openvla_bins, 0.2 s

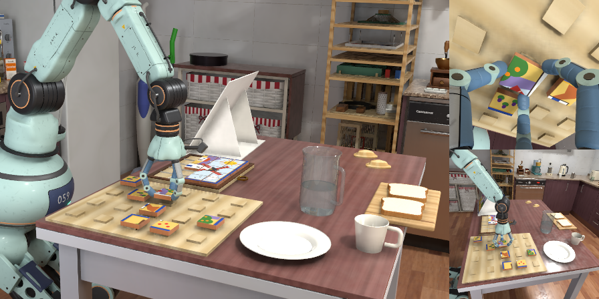R -148 106 1448, -4 96 26, -37 23 -90, 52, tips 0 -33 146, 31 16 146, -30 16 146. Base. Camera 527, 4 -96 -26

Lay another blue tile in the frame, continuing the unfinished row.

130 116 131 129 111 123 66 128 128 128 128 128 128 128 128 128 128 128 128
